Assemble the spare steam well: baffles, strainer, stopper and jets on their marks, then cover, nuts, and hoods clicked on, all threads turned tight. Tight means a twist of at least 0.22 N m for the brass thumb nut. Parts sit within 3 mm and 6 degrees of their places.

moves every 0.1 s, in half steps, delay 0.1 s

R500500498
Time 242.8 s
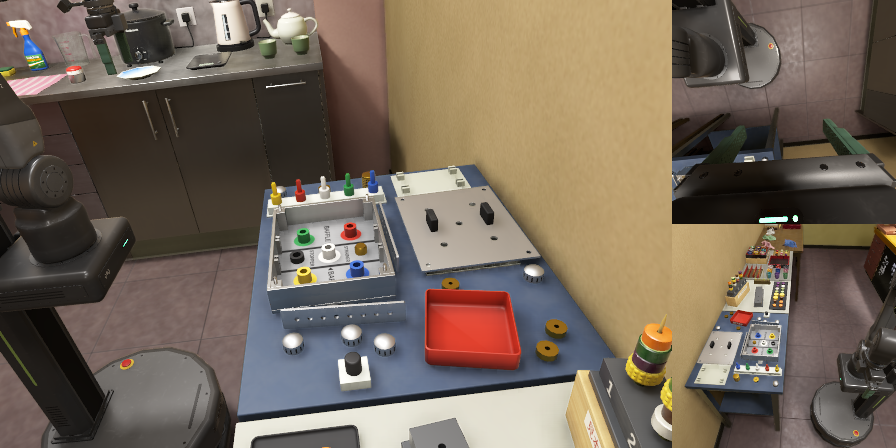C533 R354567557500600500495500600110e316499473

B502498500
B508493501
B517487501
B525480501
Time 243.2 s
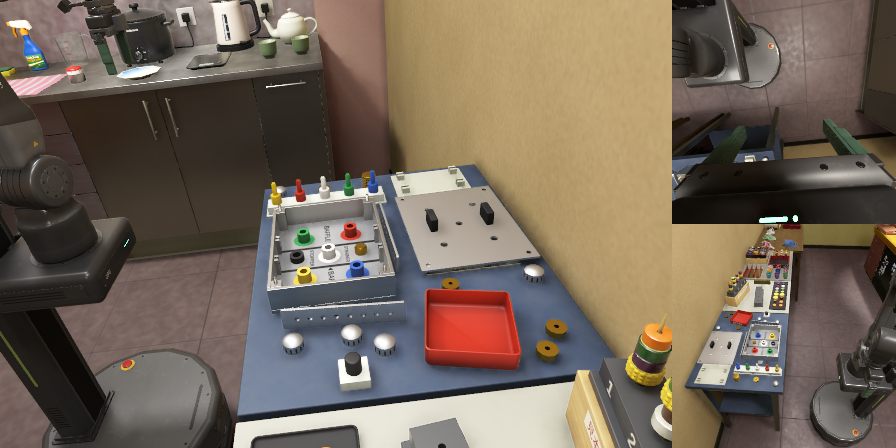C533 R355567556500600500495500600110e318499472

B533474502
B539469503
B544465503
B548462503
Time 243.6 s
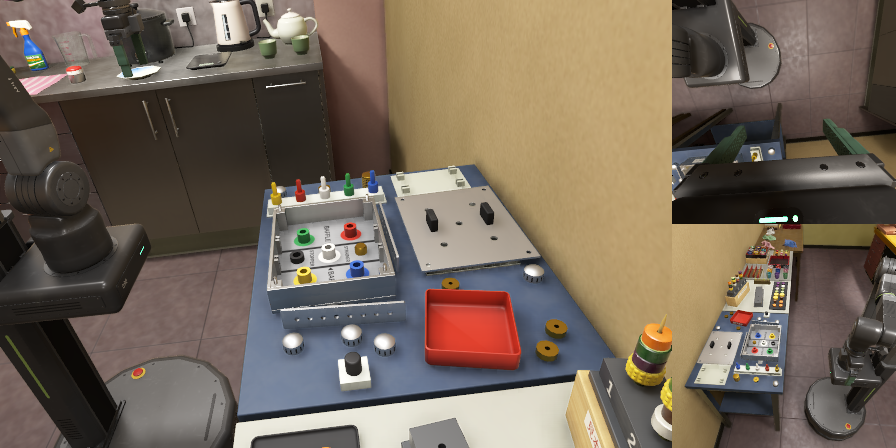C533 R371567544500600500495500600110e332499462

B551459503
B553458503
B553458503
B552459503
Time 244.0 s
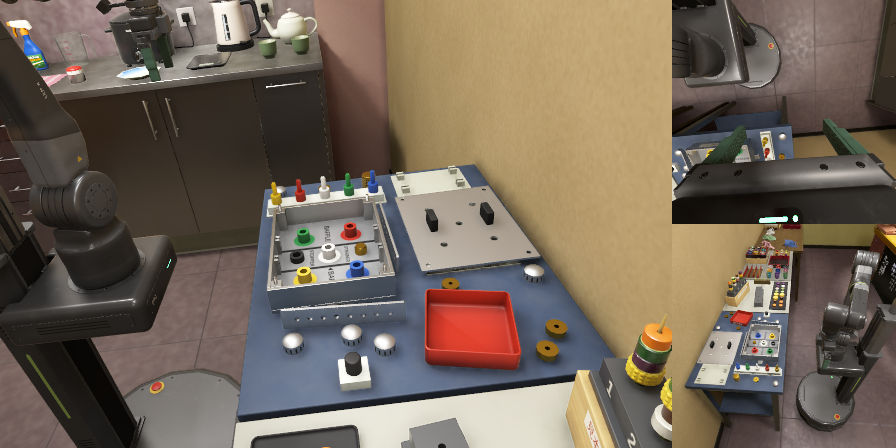C533 R393567528500600500494500600110e354499446

B550461503
B546463503
B541467503
B534472502
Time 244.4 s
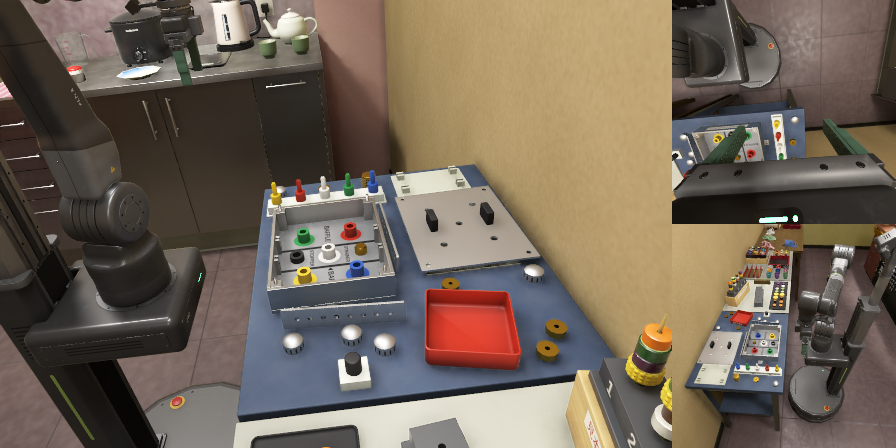C533 R415567513500600500493500600110e377499430

B527478501
B520484501
B512491501
hold
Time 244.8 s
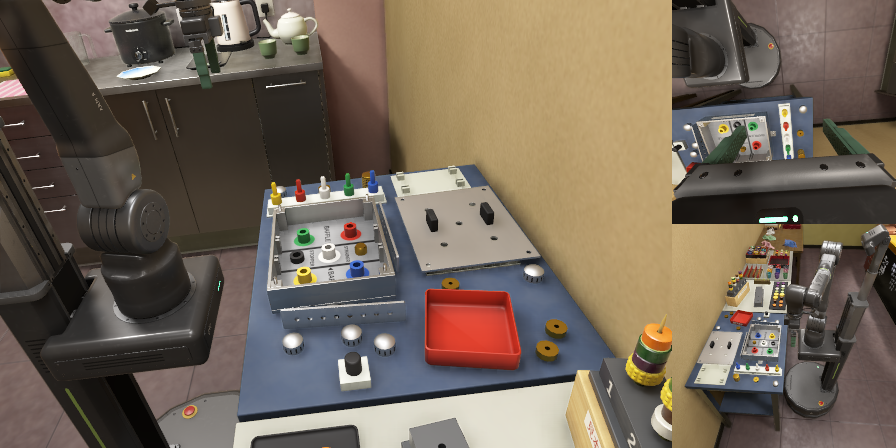C533 R426567505500600500492500600110e390499421

hold
hold
hold
hold
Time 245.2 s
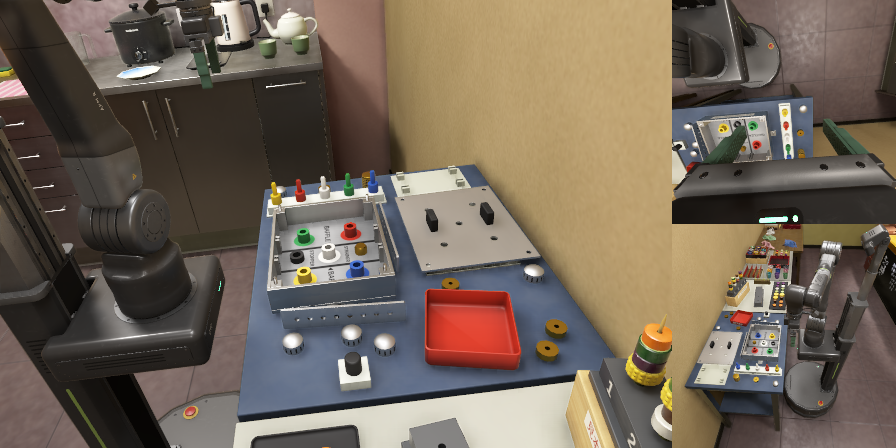C533 R426567506500600500492500600110e391499421

R508502485
R516508470
R527512449
R538516433500502500500
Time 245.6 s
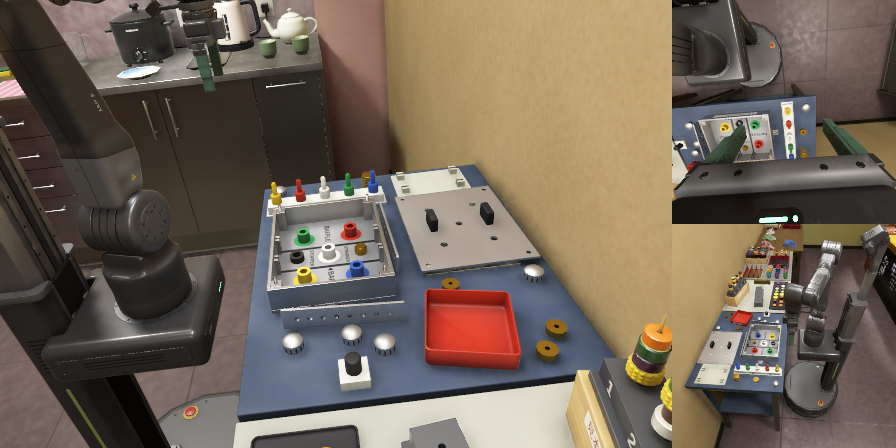C533 R428569501500600500492500600110e390499419

R544520421
R544522419500502500500
R544520421
R541518425
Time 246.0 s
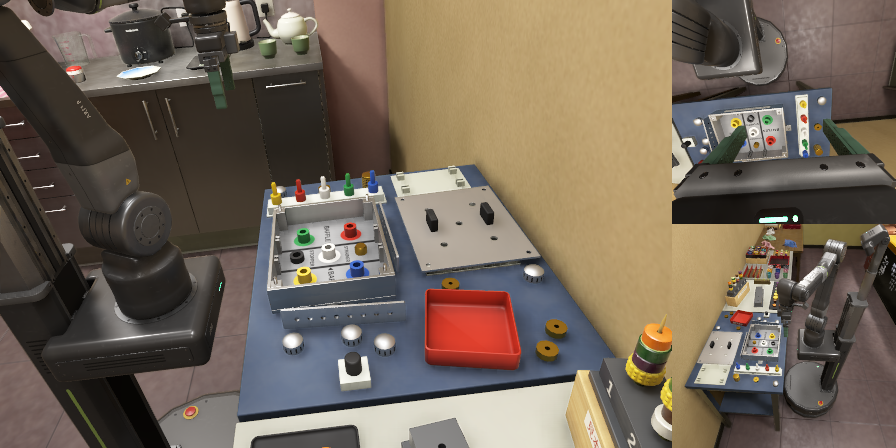C533 R437573485499600500494500600110e385501411

R532514442
R523510463
R513506482
R505502495500502500500
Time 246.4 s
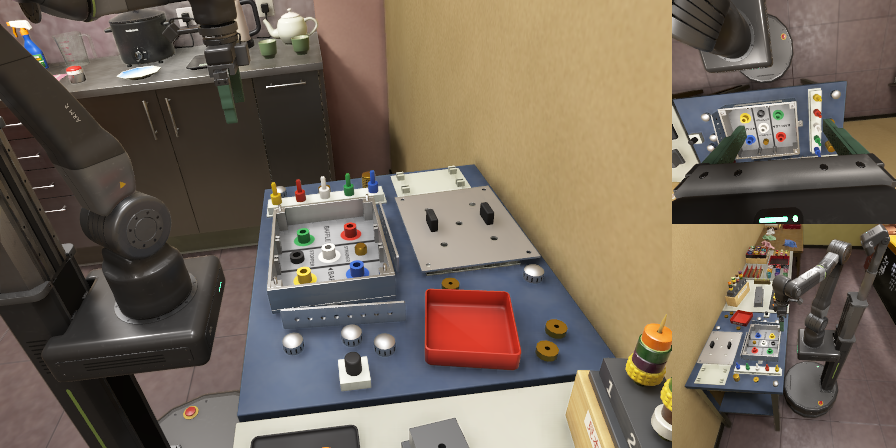C533 R443576474500600500494500600110e379502410

hold
R500500500
hold
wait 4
R508512487498500500460
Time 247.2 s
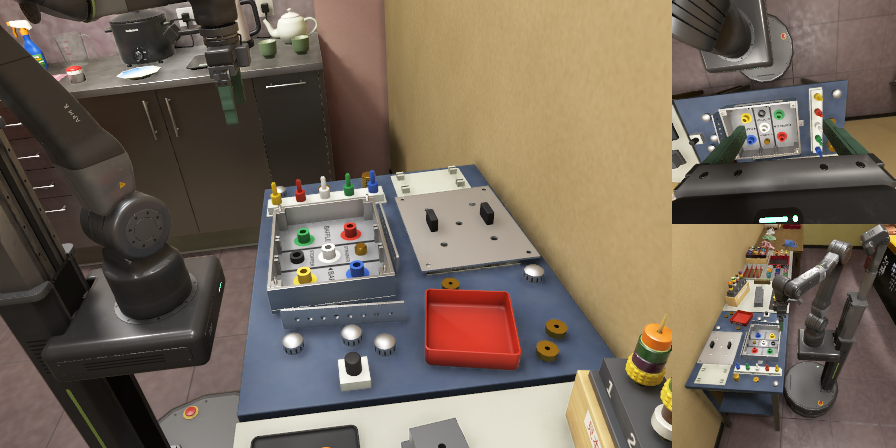C533 R443576474500600500495500600110e379502410

R518524470498500498460
R530540448500500498460
R540552431500502500500
R545558424498502500460
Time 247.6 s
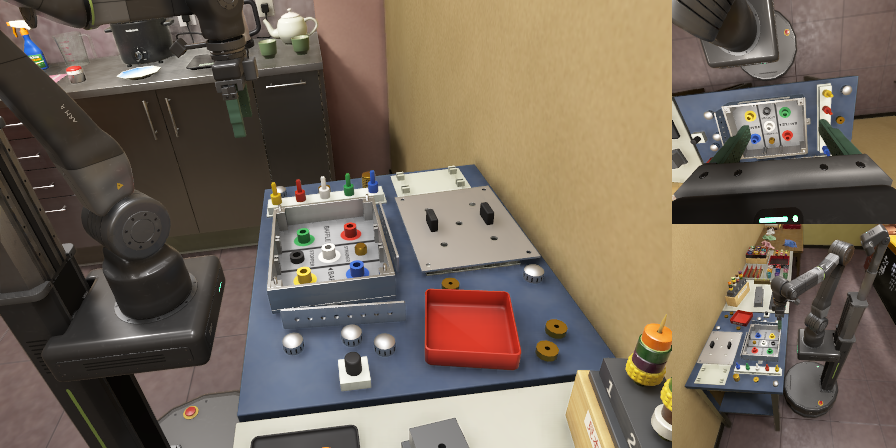C533 R448582466500600500495500600087e377502411

R545560422498502500460
R546562420500502500463
R546562420
R547562422498502498500
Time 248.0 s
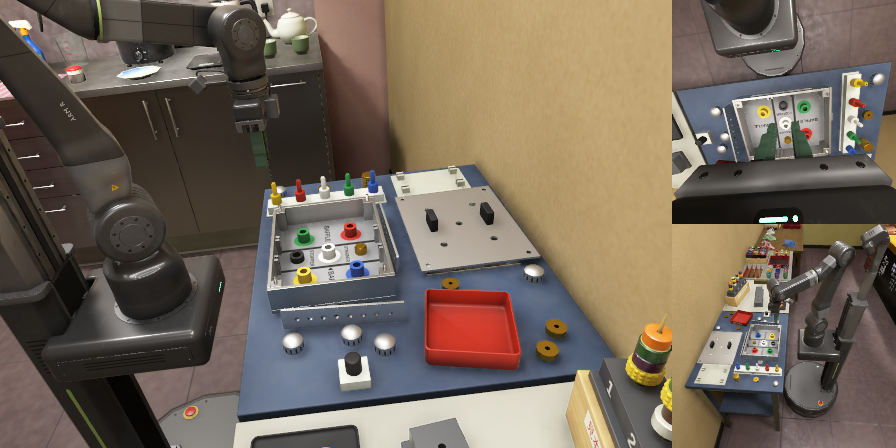C533 R458596449499600500496500600020e377500420

R546562420
R546560420
R546560420498502500500
R548562420
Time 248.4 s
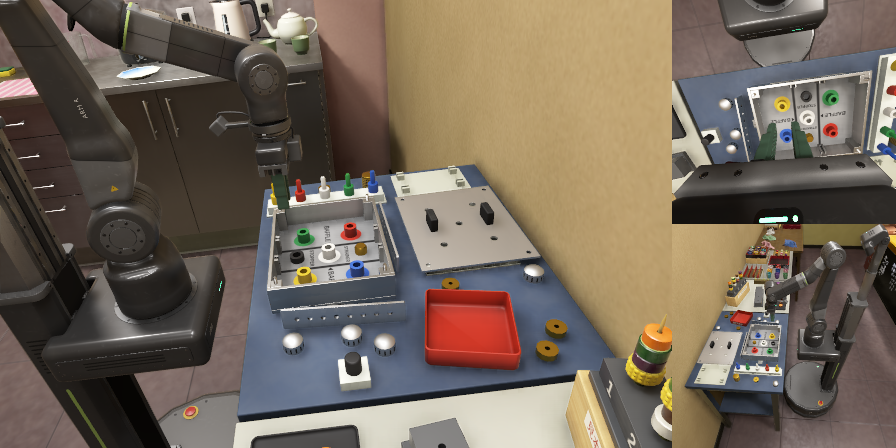C533 R467609432500600500497500600020e389499429

R546562420
R545562422498502498500
R545562422
R543566425
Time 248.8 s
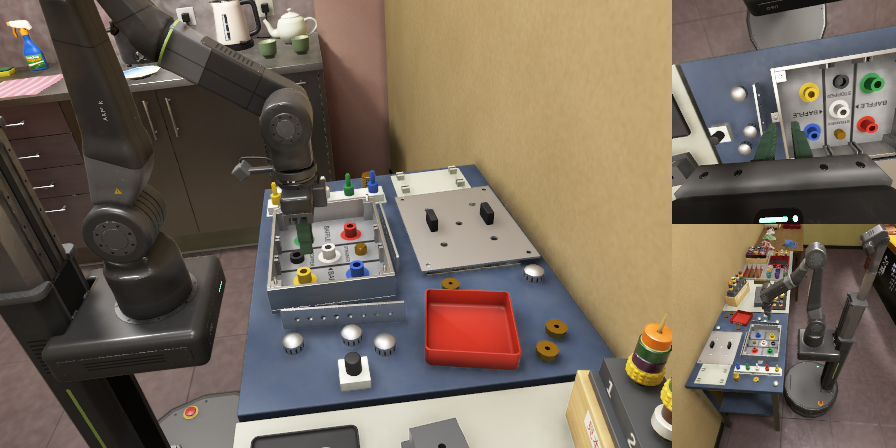C533 R477622415500600500499500600020e409500431

R538566435500502500500
R527558455
R514546476
R505524493498500498500
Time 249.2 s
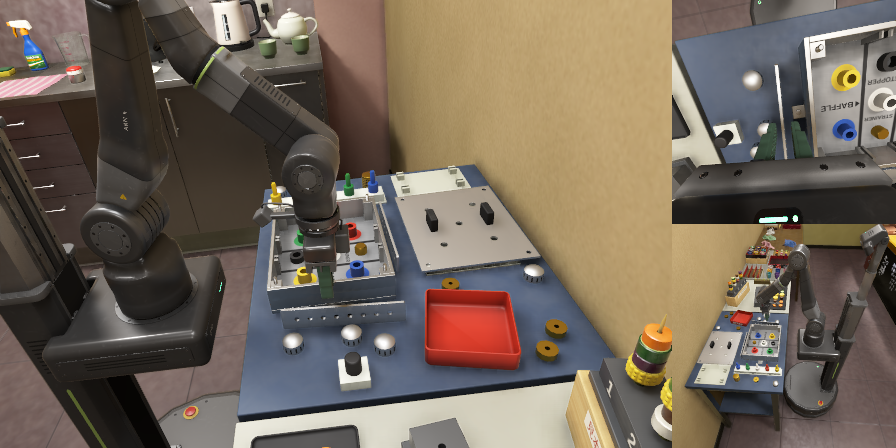C533 R484635403499600500500500600020e429505426

R500508500
hold
hold
hold
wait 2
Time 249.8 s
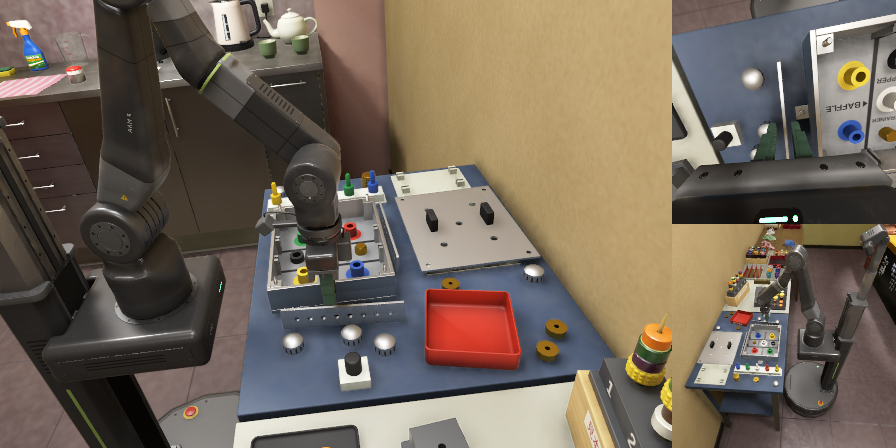C533 R484637403500600500500500600020e432506426

R498498502
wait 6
R496518501
R494534501
R496540501
R498532500
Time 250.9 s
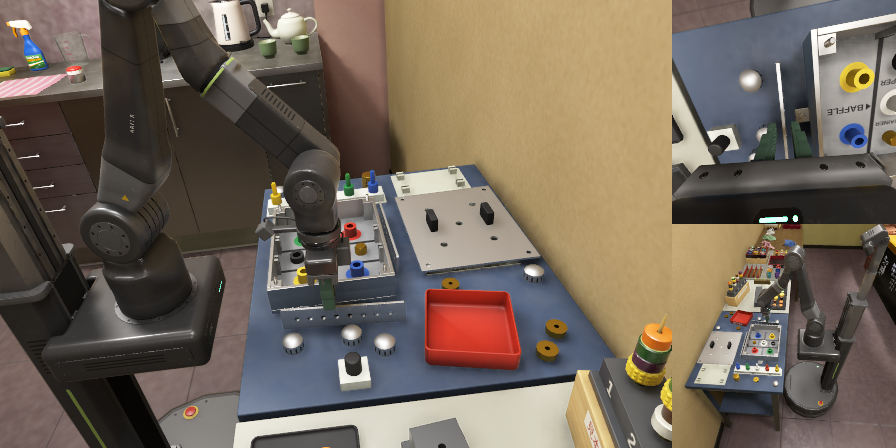C533 R484641403500600500500500600020e435507425

R498520500
hold
hold
hold
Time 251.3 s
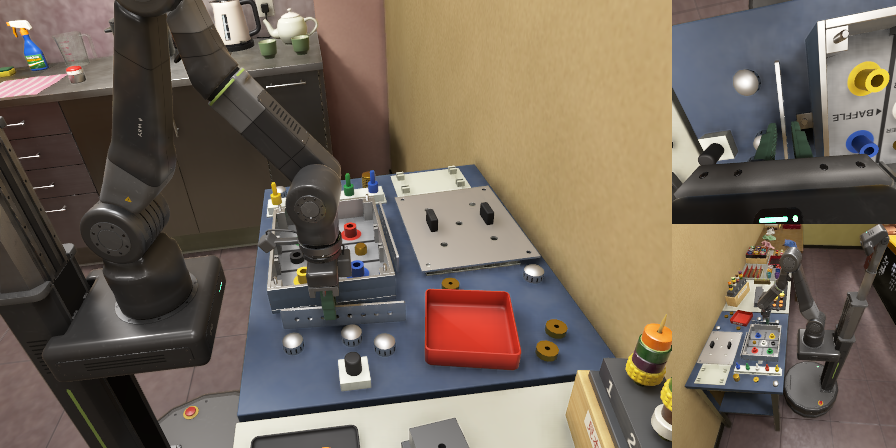C533 R484646403500600500500500600020e439509425

R500500502500500500480
hold
hold
R498498500
hold
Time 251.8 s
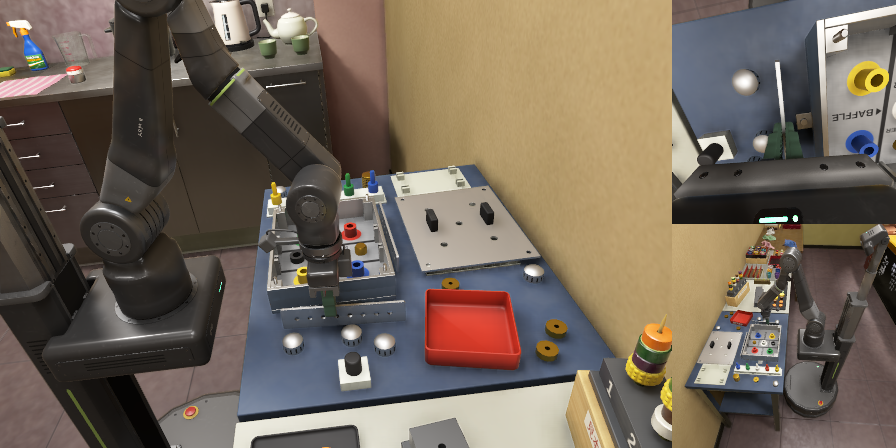C533 R484646403500600500500500600004e439509425

hold
R498488500
R498470500
R497444506
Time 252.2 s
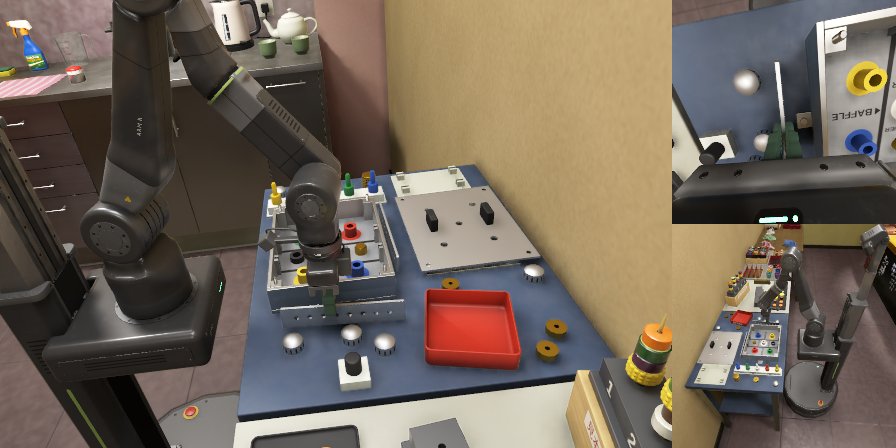C533 R484644403500600500500500600004e439509425

R496416516
R492412539500498500500
R486428569500496500500
R483454593500494500500
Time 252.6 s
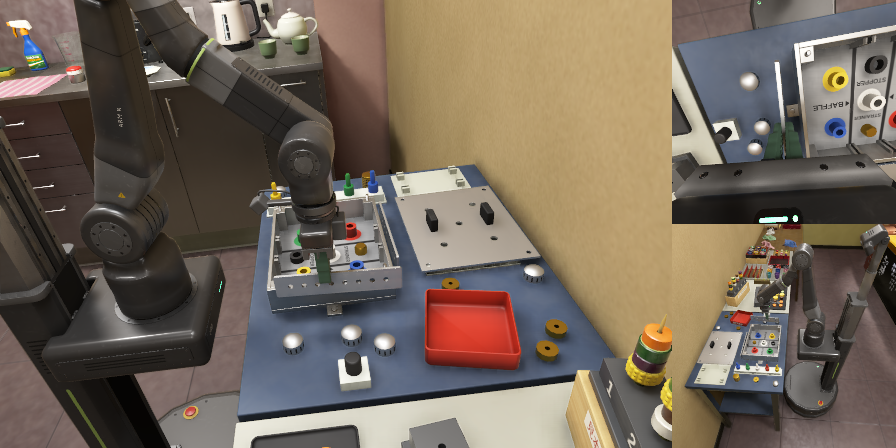C533 R483628409500600499499501600004e424503428

R481476604502494500500
R481494608502494500500
R483506607502494500500
R483514591
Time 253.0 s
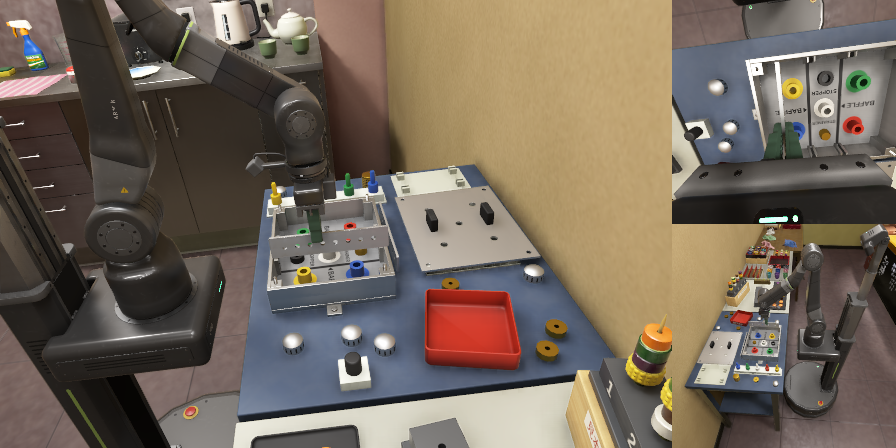C533 R479624428500600499495501600004e413501434

R487520561502498500500
R494520531502498500500
R498512512
hold
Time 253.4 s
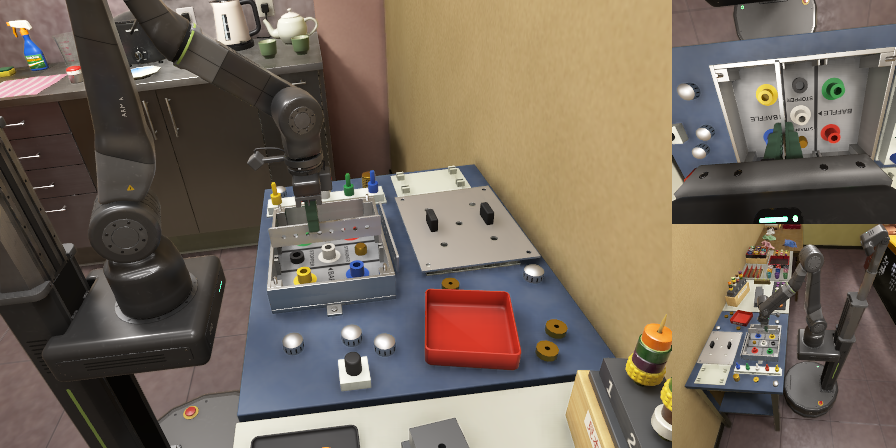C533 R477628442500600500492500600004e414501437

hold
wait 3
R500502498
hold
hold
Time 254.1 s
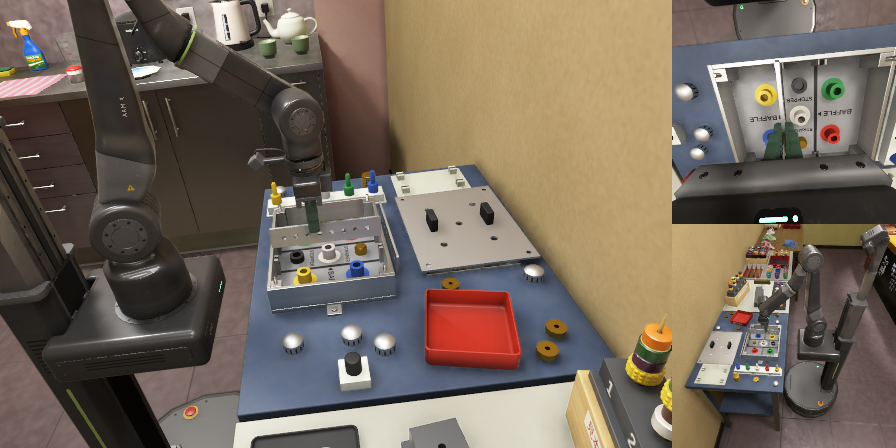C533 R477628442500600500492500600004e415501438

R498498500
hold
hold
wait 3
R500512500
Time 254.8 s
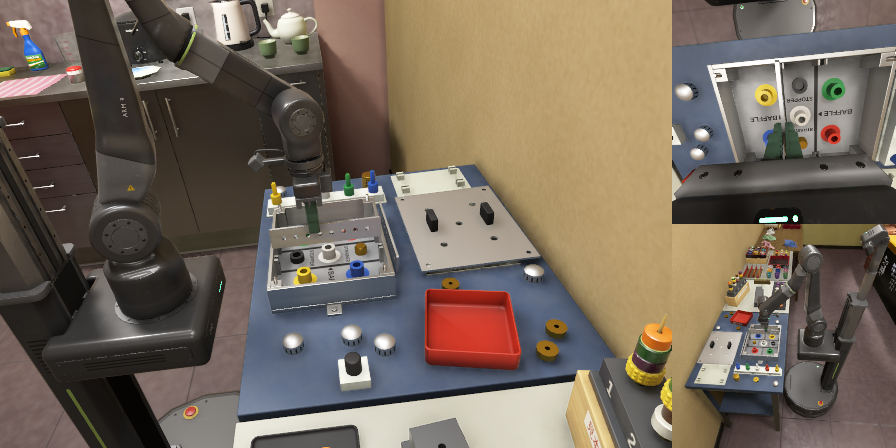C533 R477628442500600500492500600004e415501438

R500524500
R498528500
R498524500
R498514500
